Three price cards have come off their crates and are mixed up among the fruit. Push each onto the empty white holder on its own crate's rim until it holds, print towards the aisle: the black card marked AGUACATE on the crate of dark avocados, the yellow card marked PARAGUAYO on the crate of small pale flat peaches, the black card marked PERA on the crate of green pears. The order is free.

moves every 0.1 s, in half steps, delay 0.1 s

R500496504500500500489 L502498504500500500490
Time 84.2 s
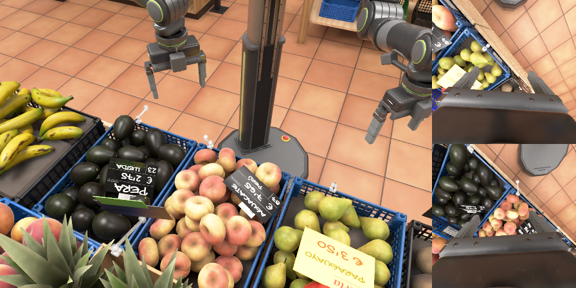C549 R477628402500600500594500535110e425550449 L602639374500600500594500535110e607606445

R508508496498506494500 L500508498496500510500
R522526486494514482477 L500520488490502524480
R532536477492518476500 L498528482489502532500
R535538471492520476474 L496528482487502534489
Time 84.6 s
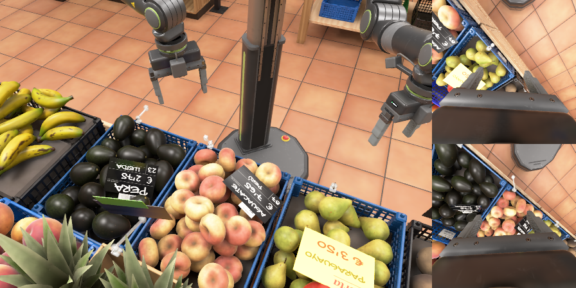C549 R480632400509600497596492528093e424558450 L602642372488599496593512533090e609607445

R539538471494520476500 L492526486487500536500
R541536471494520476492 L488524490485500536490
R541536469492522476500 L486520494485500536500
R543536469492522476500 L484520496487500536489
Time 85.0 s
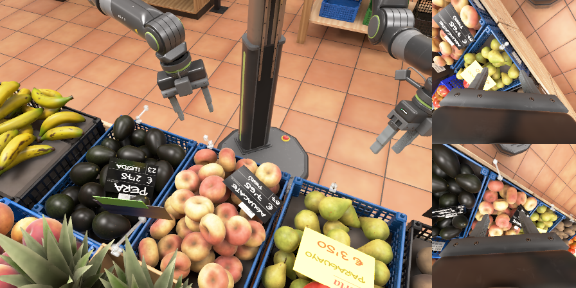C549 R489640392526596490596475514066e427580454 L599648368463592486587540530069e617611448

R545536467494522476500 L482518498487500534500
R547538465494522476500 L484516498485500534490
R547540465494522476500 L482516500485500536500
R549542465492522476500 L482514502487500534492
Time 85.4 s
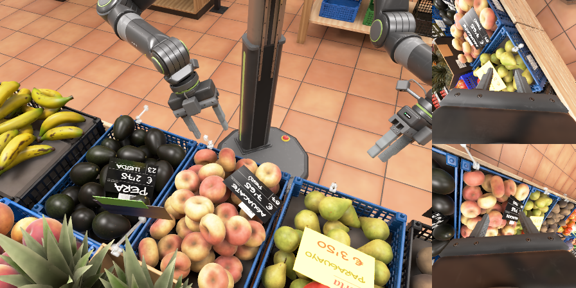C549 R499649384541589480591458500066e434600456 L595652367440577477572564525048e621616453

R551546465494524478500 L482512506487498534500
R551550467494524478500 L480508506485496536500
R538538477496516484500 L482510508485496536500
R516516492498508492500 L482508510487496534500
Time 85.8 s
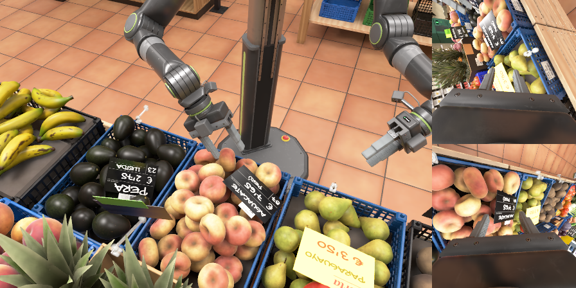C549 R510660377551580469581443487066e447618459 L591655368423555468552584517040e624621458

L480504512487496534500
L478504514485496534500
L480502514485494534500
R502498502 L482502516487492534500
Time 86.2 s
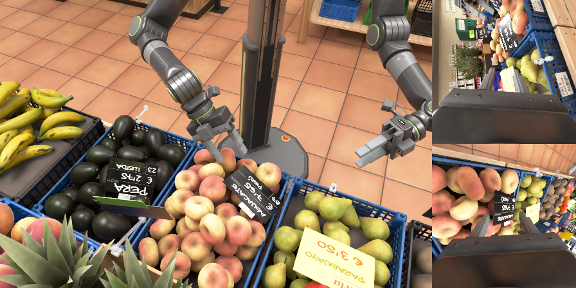C549 R511661376552579467580441485066e450620460 L587657370413529461528596509040e624624462

L482500518487492534500
L480498520487492534500
L480496522487492532500
L480494524487490532500
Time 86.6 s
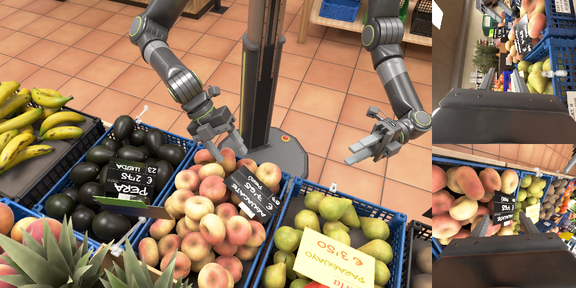C549 R511661376552579467580442486066e450620460 L582657373411502454502600500040e623627465

L481494526487488534500
L481492526487488534500
L488494522490492524500
L496496512494496510500
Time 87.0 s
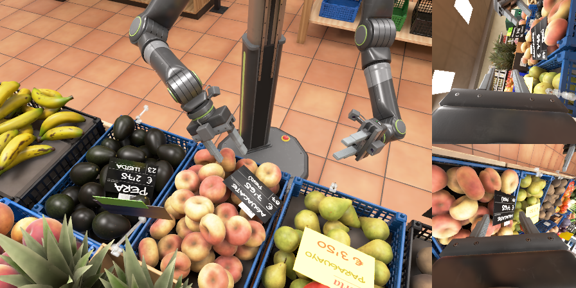C549 R511661376552579467580442486066e450620460 L578656378418476448479597489040e619628467

hold
hold
hold
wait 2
R500496506 L500494506
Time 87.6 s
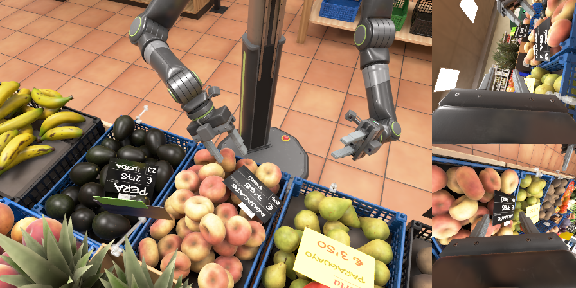C549 R511661376552579467580442486066e450620460 L578656378419473447477596487040e618628467

L500492508
R502496504
hold
hold
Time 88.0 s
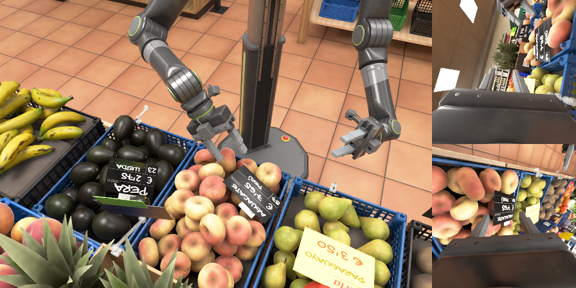C549 R511661376552579467580442485066e450620460 L577656379419473447477596487040e617629469

R512522494498500502500
R524546486
R530550483
R526542486
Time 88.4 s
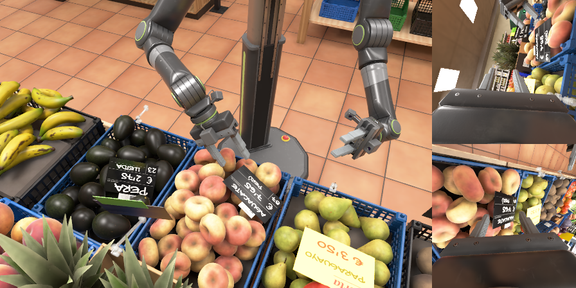C549 R513666374551579467580442486066e455625460 L577656379419473447477596487040e617629469

R522536488 L502498504
R522530490498498500482
R520512494498498494500
R516492498496498486464
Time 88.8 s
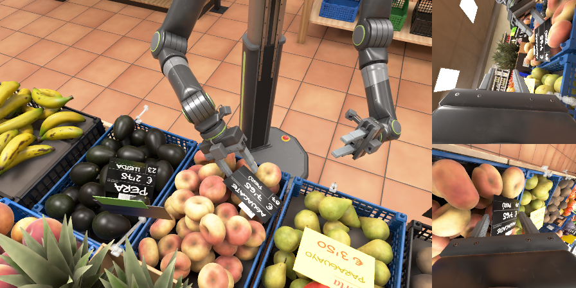C549 R518675371552579467580442487066e465630458 L578656379419473447477596487040e617629469

R514484500494496484500
R512484502494496484462
R514484502494496482500
R514486502494498484500
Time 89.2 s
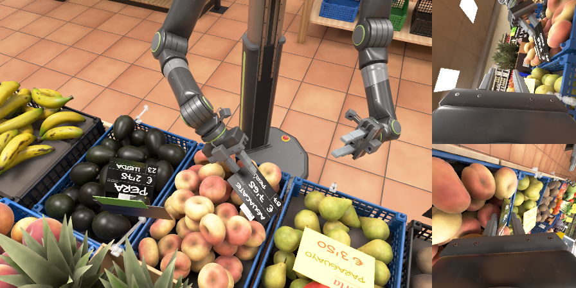C549 R522673370561571466574433491022e464630459 L578656379419473447477596487040e617629469

R508490502496498490500
hold
hold
R502498502500500500487
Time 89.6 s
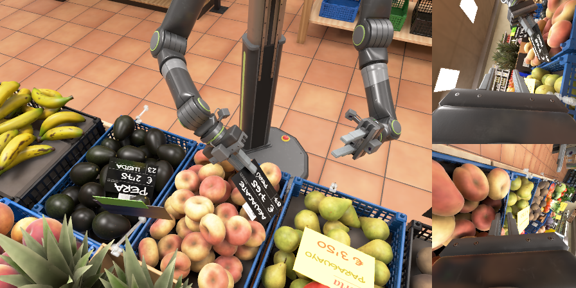C549 R523671370567565465568427494013e463630459 L578656379419473447477596487040e617629469

hold
hold
hold
hold
R500498504
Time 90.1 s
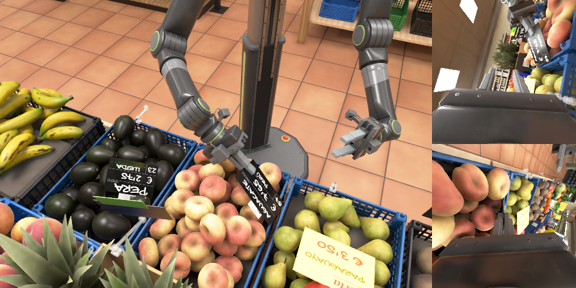C549 R524671370567565465568427494002e464630459 L578656379419473447477596487040e617629469

hold
hold
R484472512
R472444519
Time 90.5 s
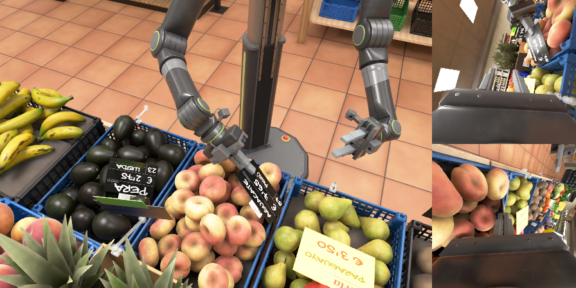C549 R523670370568564465567426494001e463630459 L578656379419473447477596487040e617629469

R478428520500500498500
R492428522498498492500
R522430520494494482500
R550438519490490474500
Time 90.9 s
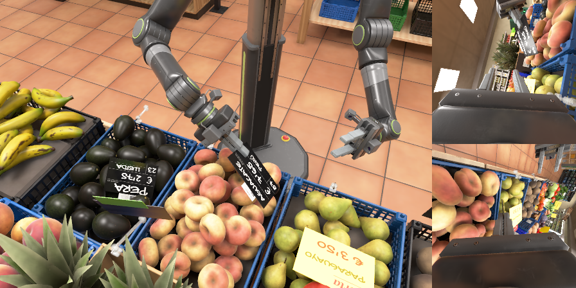C549 R519655374570562465565424496001e452622461 L577656379419473447477596487040e617629469

R562456521489490470500
R566476523491490468500
R568490521491490468500
R570500517491492468500
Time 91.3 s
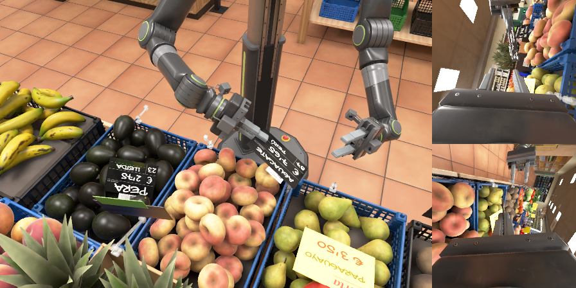C549 R533648379585541467545411505001e455625464 L578656379419473447477596487040e618629469

R572504515491494468500
R572506515491494472500
R562510521494496484500
R553514529498498494500
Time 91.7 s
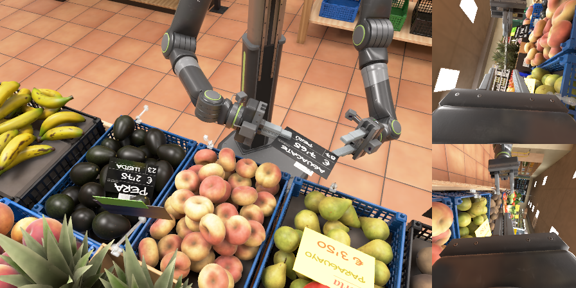C549 R548649381593520469525404513001e470635467 L578656379419473447477596487040e617629469

R547514533
R543512531
R526506519
hold
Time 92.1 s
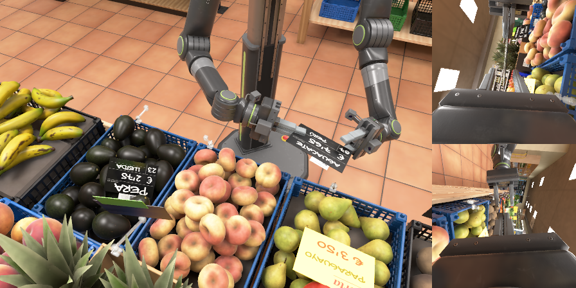C549 R558652388594518470523404513001e481640473 L578656379419473447477596487040e617629469

hold
hold
R506500506498506500500 L502498504500500500474
R510500510498512500500 L502498504500500500460
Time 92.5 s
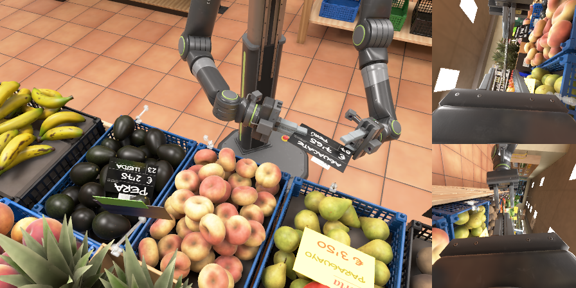C549 R558652388593519469524404513001e482640474 L577656379419474447477596487040e617629468

R510500510
L502496504
hold
hold
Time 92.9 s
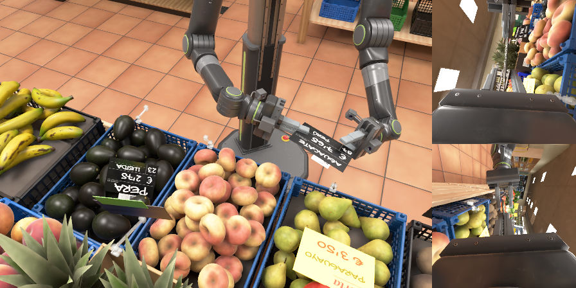C549 R560653389592518465524404512001e484641477 L578656379419474447477596487023e617629468

R500498502
hold
hold
R500500504500502500525
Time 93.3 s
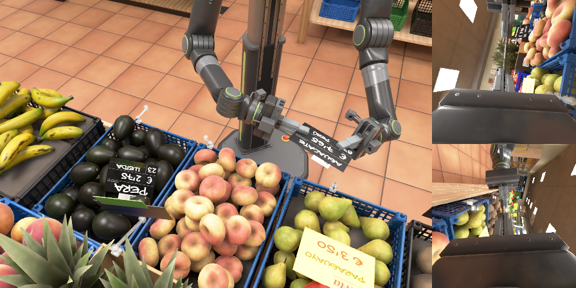C549 R560653389592518465524404513001e484641477 L578656378419474447477596487001e617629468

hold
hold
hold
hold
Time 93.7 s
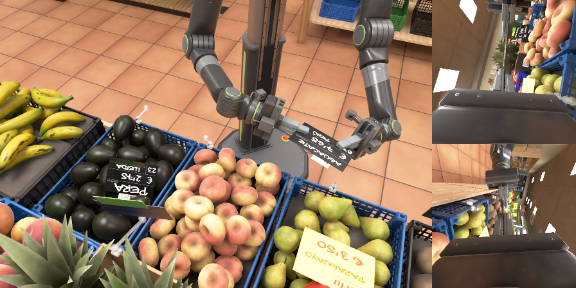C549 R560653389592517465523404513004e484641478 L578656379419474447477596487001e618629468

hold
hold
hold
R498500508500498500500 L500500510500502500500
R485512536500490500500 L489512542496512498500
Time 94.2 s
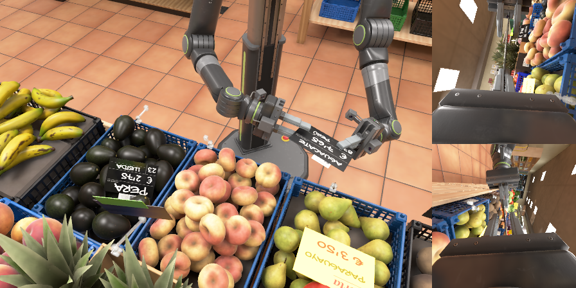C549 R559653389592518464524404512026e484641478 L578656379419474447477596487001e618629468

R471524567502480500500 L479524576492520496500
R464530585502476500500 L476528594492524494500
R462530589504476500500 L476530596492526494500
R464530591504478500500 L480530594494528494500
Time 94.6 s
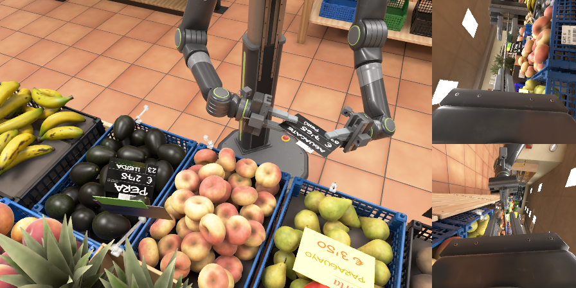C549 R553658403596518478522403514026e478639483 L573662394411475461478597486001e616633475

R470526585504480502500 L484528588496526494500
R483516552504486502500 L491516556496516496500
R496504518502494500500 L498504520
hold
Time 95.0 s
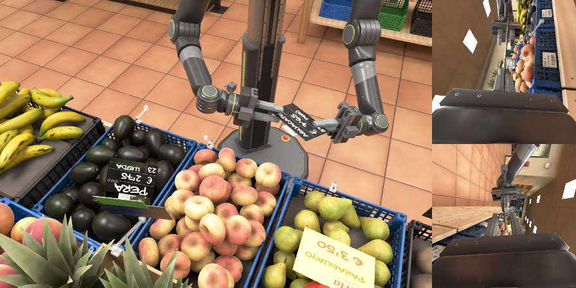C549 R547663417598519490521403514026e472636491 L570666409406477475480597486001e615636481

R502498500500500500474
hold
hold
hold
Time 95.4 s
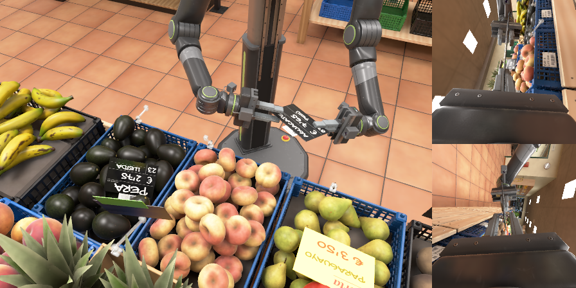C549 R547663417598519490520403514016e472636490 L570667409406477476480597486001e615636481

hold
hold
L502498502500500500539
hold
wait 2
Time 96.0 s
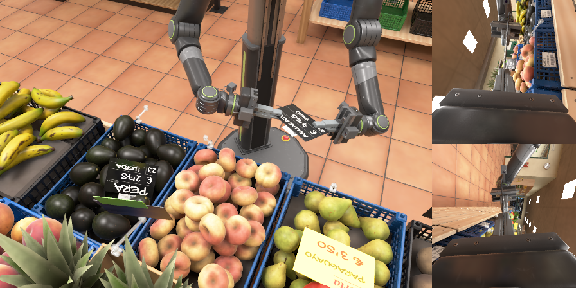C549 R547663417598519490520403514001e472636490 L570667409406477476480597486001e615636481

hold
hold
hold
hold
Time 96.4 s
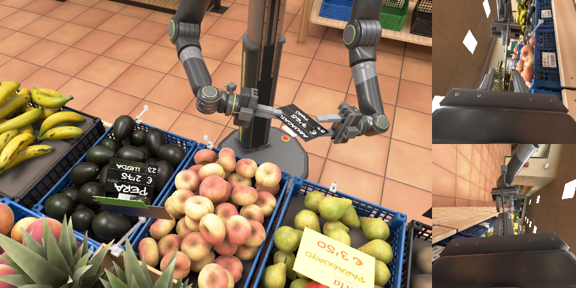C549 R547663417598519490520403514001e472636491 L570667409406477476480597486040e615636481

R496498502
R472492495
R446486489
R428484493496498502500
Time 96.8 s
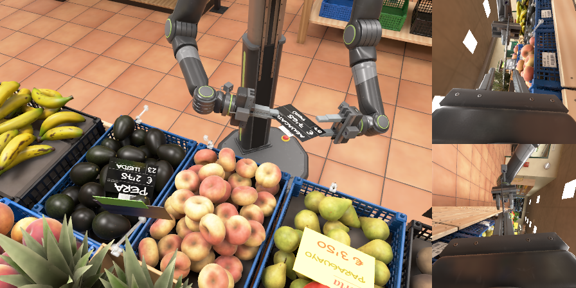C549 R543662416598519490521403514001e470635490 L570667409406477476480597486040e615636481

R420488502492494504500
R410494516486488508500
R402496526480484512500
R399496530478484514500
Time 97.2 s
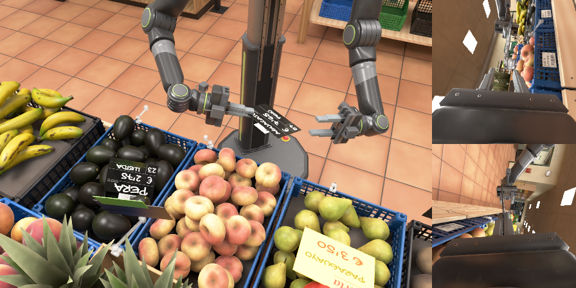C549 R524660416597524495524406523001e453625486 L570667409406477476480597486040e615636481

R397496532478484514500
R397496532478484514500
R399494532478482514500
R399494532478482514500
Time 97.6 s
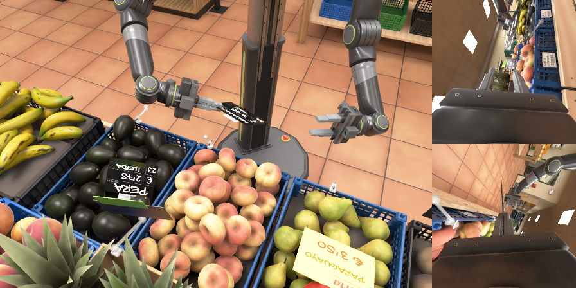C549 R500660423594534502530414541001e437609485 L570667409406477476480597486040e615636481

R397492530478484514500
R397490530478484514500
R397490532478482514500
R399488532478482516500
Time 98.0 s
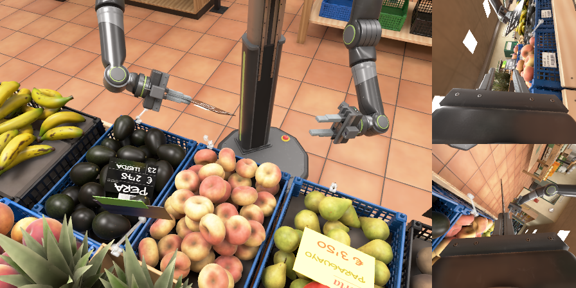C549 R477658429589545508533426559001e427591484 L570667409406477476480597486040e615636481

R399486530478484516500
R399486530478484516500
R397484532480484516500
R397482532480484516500
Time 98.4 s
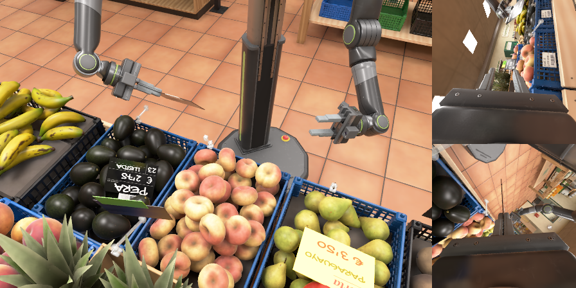C549 R454655435581557510533441574001e421574481 L570667409406477476480597486040e615636481

R399480532478482516500
R401480532478482516500
R409484530480484514500
R442506525486490510500
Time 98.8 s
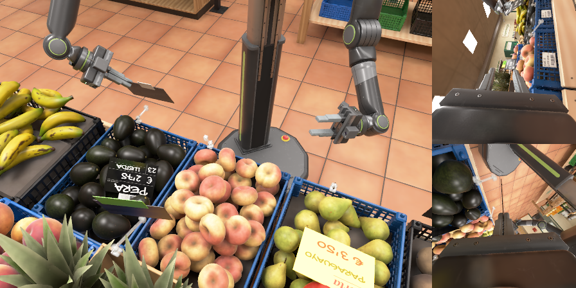C549 R431652441572568510529458586001e419562478 L570667409406477476480597486040e615636481

R476530516
R496526510
hold
hold
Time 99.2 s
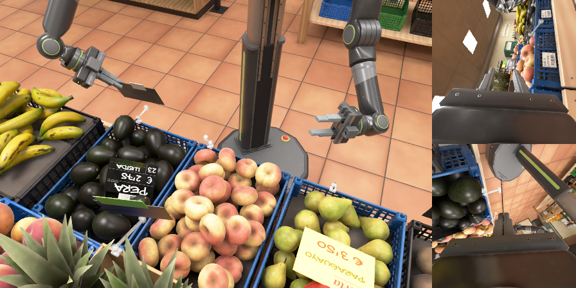C549 R425656443570571509527462589001e420566481 L570667409406477476480597486040e615636481

hold
hold
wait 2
L500500502
hold
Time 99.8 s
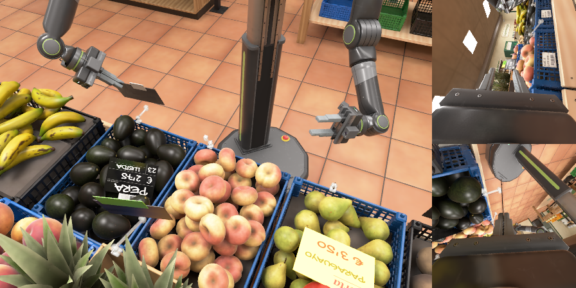C549 R425656443570571509527462588001e420566481 L570667409406477476480597486040e615636481

hold
hold
R502506504
R502516506
R502518506498500500500
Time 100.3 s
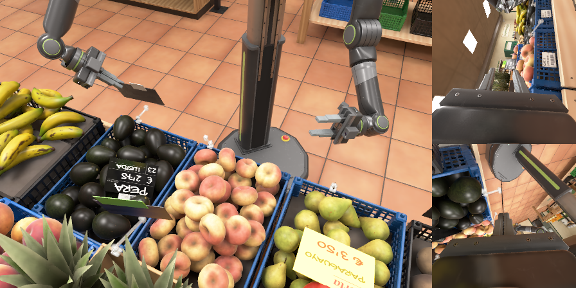C549 R425657443570571509527462588001e420567481 L570667409406477476480597486040e616636480

R502518506
R502514506
R502510504
R502510502
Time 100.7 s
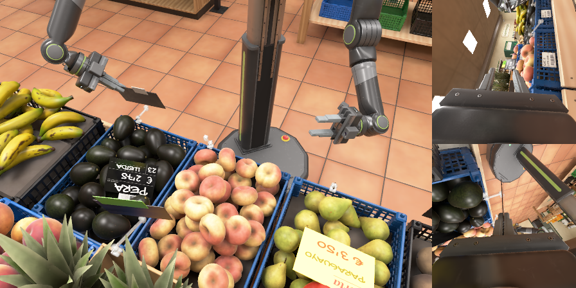C549 R425661444570571508527463589001e421572482 L570667409406477476480597486040e615636480

R502510502
hold
hold
hold
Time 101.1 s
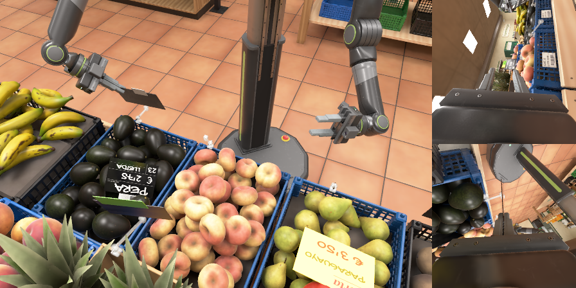C549 R425662444570571508527463589001e421574482 L570667409406477476480597486040e616635480

hold
R504506502
R502502502500500500523
hold
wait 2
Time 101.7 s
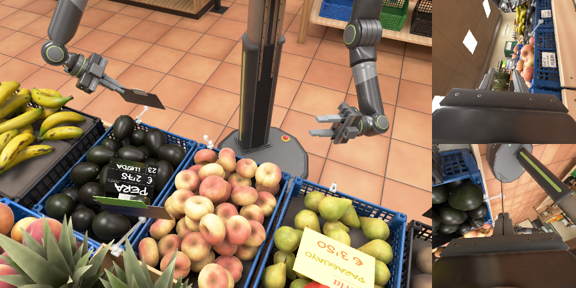C549 R425662444570571509527462589006e421574482 L570667409406477476480597486040e616636480

hold
hold
hold
hold
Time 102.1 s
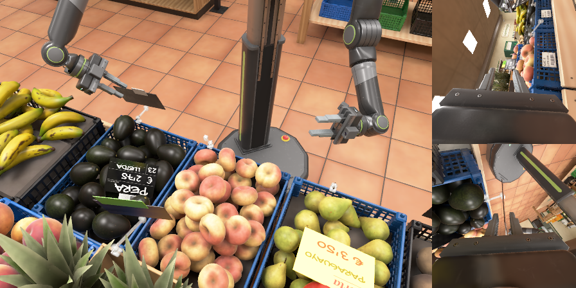C549 R425662444570571509527462589024e421574482 L570667409406477476480597486040e616636480

hold
R478470498 L511482472494488502500
R456442495 L521466440488476504500
R450434491 L525458428488472506500
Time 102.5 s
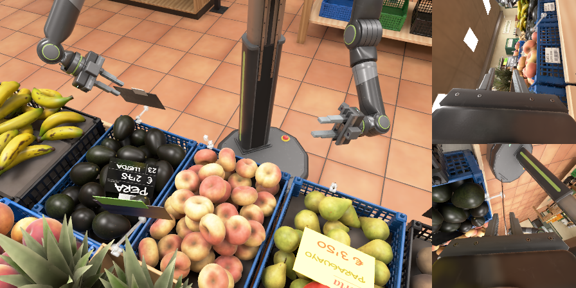C549 R421658443570571509527462589024e421573481 L571664404408475471480596482040e616635480

R460440487502506500503 L527460429488472506500
R478452478508516500500 L527458431488472504500
R495468470514526500506 L525458440490474504500
R505480466518530500500 L515472464494484502500
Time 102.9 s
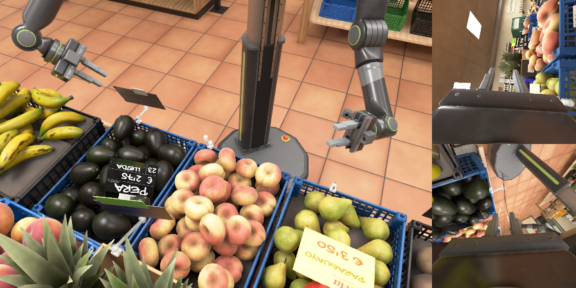C549 R414647439571571506534459584024e420565476 L577656388416469455482593470040e617633474

R511488466518532500509
R513494464516532500500
R513500466516532498500
R515504466516532498500
